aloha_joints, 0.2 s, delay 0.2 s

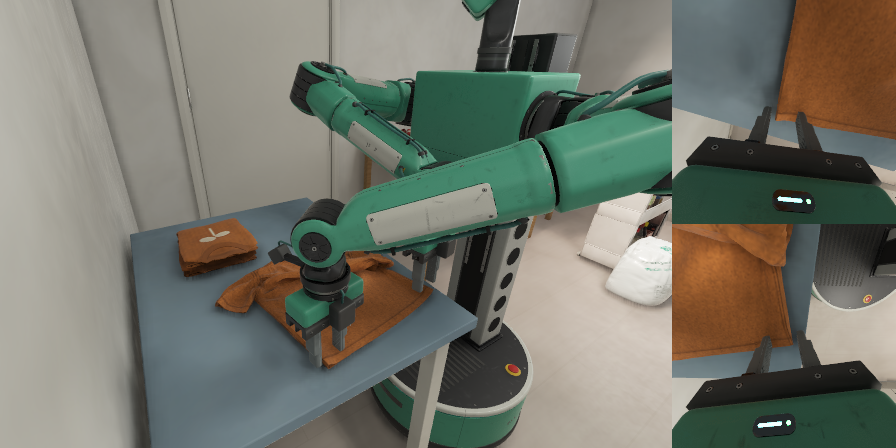R joints 101 -11 -109 96 99 -68 2, 398 186 31, 0 0 -100, -98 -20 0, 37. L joints 103 35 -121 86 -77 68 -34, 657 236 28, -1 0 -100, -98 -19 1, 37. Torso joints 532. Base. Camera 845 564 433, -47 -76 -44, -85 52 0
[1.794, 0.611, -2.115, 1.502, -1.339, 1.186, -0.591, 0.33, 1.756, -0.190, -1.908, 1.674, 1.722, -1.182, 0.031, 0.34, 0.532, 0.000, 0.000, 0.000]

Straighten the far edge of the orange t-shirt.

[1.775, 0.599, -2.118, 1.492, -1.351, 1.174, -0.592, 0.33, 1.737, -0.199, -1.923, 1.663, 1.706, -1.173, 0.042, 0.34, 0.532, 0.000, 0.000, 0.000]
